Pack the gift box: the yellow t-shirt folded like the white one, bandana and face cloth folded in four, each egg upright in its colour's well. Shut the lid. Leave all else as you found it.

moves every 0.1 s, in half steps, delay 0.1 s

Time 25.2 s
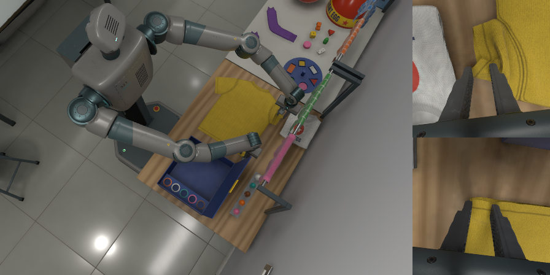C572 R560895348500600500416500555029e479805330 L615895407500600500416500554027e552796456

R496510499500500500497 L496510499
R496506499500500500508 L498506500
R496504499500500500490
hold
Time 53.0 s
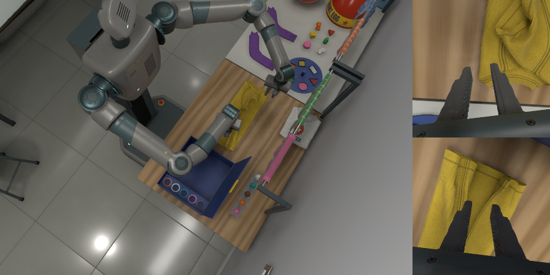C572 R533880377500600501405500531030e476803314 L596880432492600504405491531030e559784499

R476498468 L478496467 B500516501
R476498466 L476498466 B500517501
R476498466 L475498464 B500517500
R475498464 L473498464 B500517500
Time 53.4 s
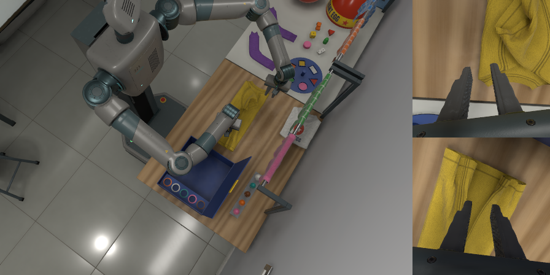C572 R533880377500600501405500531030e476803315 L596880433492600504405491530030e563785502

R473498464 L475496464e507500468 B500518500
R473498464 L473496464 B500518501
R473498464 L475496462 B500518500
R475498464 L473500464 B500518500
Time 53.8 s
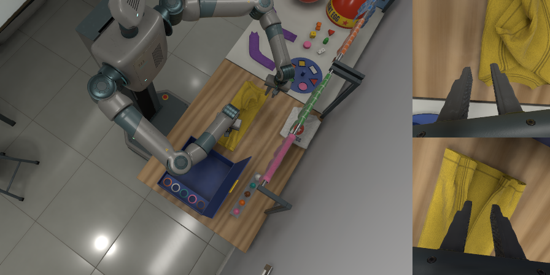C572 R533880377500600501405500531030e475802315 L596879433492600504405491530030e568785504

R473498462 L473498462 B500518500
R475498462 L473498462 B500518501
R473498462 L473498464 B500518501
R473498464 L473498462 B500519500
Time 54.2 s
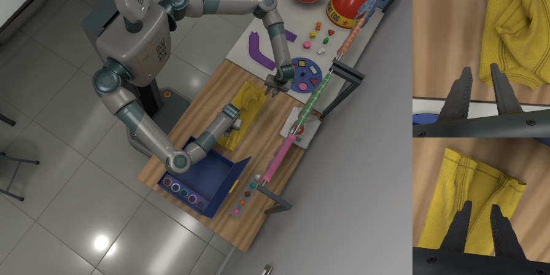C572 R534880378500600501405499531030e475802316 L596880433492600504405491530030e573786506

R473498462 L473496464 B500518500
R475498464 L475496464 B500518500
R475498462 L475496464 B500517500
R475498464500500498500 L475498464e503502463 B500517500
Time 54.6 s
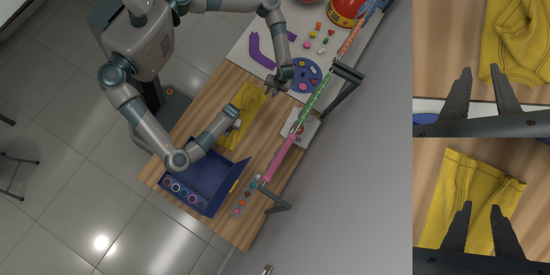C572 R534879378500600501405499531030e474801318 L596880433492600504405491530030e577787508

R476498466 L476498466e503500463 B500517501
R476498468 L476496466 B500517501
R476500470 L476498468 B500516500
R478498469 L478498469 B500515500
